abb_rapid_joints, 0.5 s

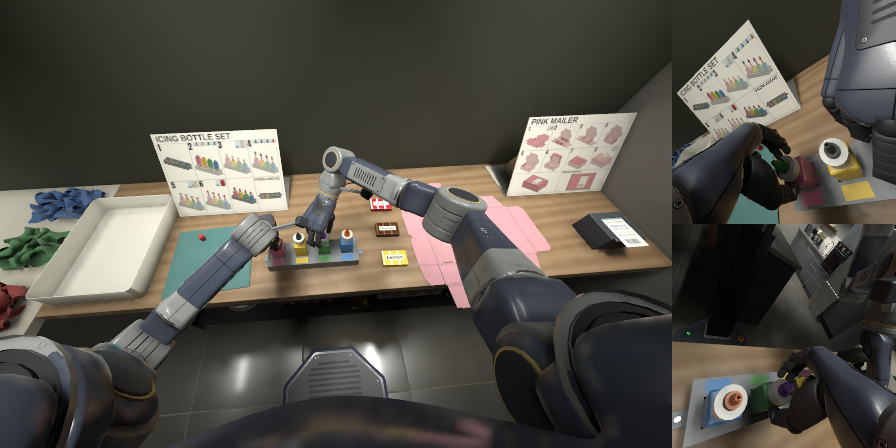R joints 5 67 -79 45 102 -91 -106, 475 7 117, 0 0 -100, -80 60 0, 41, tips 15 19 124, 24 75 126, 6 75 125, -10 40 66, -21 39 60. L joints 52 36 -89 107 4 -86 60, 473 157 117, 0 0 -100, -96 -26 0, 41, tips 15 -19 124, 24 -74 126, 6 -74 126, -10 -40 66, -22 -39 60. Torso joints 720. Base. Camera 107 -5 710, 57 -4 -82, -7 -100 0
T_ROB_R: MoveAbsJ [5.0,67.4,-78.7,45.2,101.7,-91.3,-105.6], vmax, fine, tool0;
T_ROB_R: g_MoveTo 41.3;
T_ROB_R: Set_thumb [15.2,18.7,124.4];
T_ROB_R: Set_index [24.1,75.1,125.6];
T_ROB_R: Set_middle [6.2,75.0,125.4];
T_ROB_R: Set_ring [-9.9,40.1,66.0];
T_ROB_R: Set_little [-21.5,39.1,59.6];
T_ROB_L: MoveAbsJ [52.2,35.5,-89.1,107.2,4.3,-86.0,59.5], vmax, fine, tool0;
T_ROB_L: g_MoveTo 40.7;
T_ROB_L: Set_thumb [14.8,-18.6,124.3];
T_ROB_L: Set_index [24.1,-74.4,125.6];
T_ROB_L: Set_middle [5.9,-74.4,125.6];
T_ROB_L: Set_ring [-9.7,-40.3,65.7];
T_ROB_L: Set_little [-21.6,-39.2,59.5];
Set_torso [719.7];
Set_base [0.0,0.0,0.0];

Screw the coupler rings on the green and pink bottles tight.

T_ROB_R: MoveAbsJ [5.7,67.0,-78.4,46.1,101.6,-90.6,-104.8], vmax, fine, tool0;
T_ROB_R: g_MoveTo 30.4;
T_ROB_R: Set_thumb [15.2,23.7,124.4];
T_ROB_R: Set_index [24.1,69.1,125.6];
T_ROB_R: Set_middle [6.2,70.0,125.4];
T_ROB_R: Set_ring [-9.9,40.2,65.8];
T_ROB_R: Set_little [-21.3,39.2,59.0];
T_ROB_L: MoveAbsJ [52.8,35.8,-89.5,107.2,5.2,-85.1,58.3], vmax, fine, tool0;
T_ROB_L: g_MoveTo 29.5;
T_ROB_L: Set_thumb [14.8,-23.6,124.3];
T_ROB_L: Set_index [24.1,-68.4,125.6];
T_ROB_L: Set_middle [5.9,-69.4,125.6];
T_ROB_L: Set_ring [-9.8,-40.2,65.3];
T_ROB_L: Set_little [-21.3,-39.5,59.4];
Set_base [0.0,0.2,0.0];
